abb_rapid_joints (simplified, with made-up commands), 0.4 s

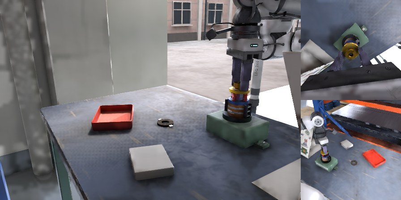R joints -65 98 70 120 73 103 168, 633 30 154, 0 0 -100, -72 -69 0, 45. Torso joints 564. Base. Camera 1257 249 311, -72 -63 -30, -65 76 -3
MoveAbsJ [-65.0,97.8,70.0,119.7,72.8,103.0,168.4], v10, fine, tool0;
g_MoveTo 44.9;
Set_torso [563.8];
Set_base [0.0,0.0,0.0];

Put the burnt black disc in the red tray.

MoveAbsJ [-64.7,99.1,68.4,118.5,71.1,104.1,168.1], v40, fine, tool0;
Set_base [0.1,0.0,0.0];
